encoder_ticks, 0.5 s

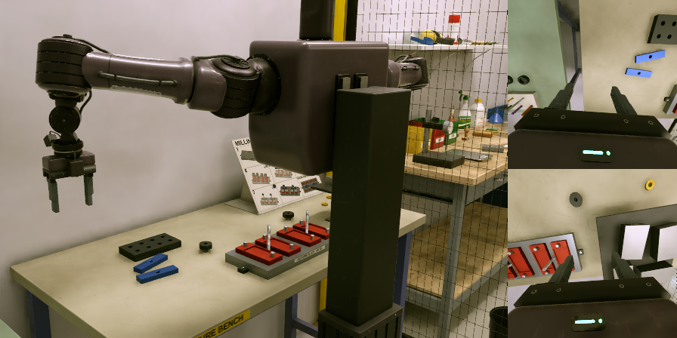R joints 90 84 -102 95 -78 -1 101, 406 -480 1057, 0 1 -100, 1 -100 -1, 72. L joints 112 67 -121 97 -78 7 118, 464 392 1103, 0 0 -100, -1 -100 0, 72. Torso joints 904. Base. Camera -705 873 1500, 71 -66 -25, -67 -74 1
3074,2998,886,3134,1164,2038,3198,72,3319,2809,667,3152,1163,2128,3393,72,904,0,0,2048

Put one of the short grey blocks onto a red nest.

3102,2917,805,2870,1206,2113,3056,72,3318,2810,670,3152,1162,2127,3393,72,905,0,0,2048
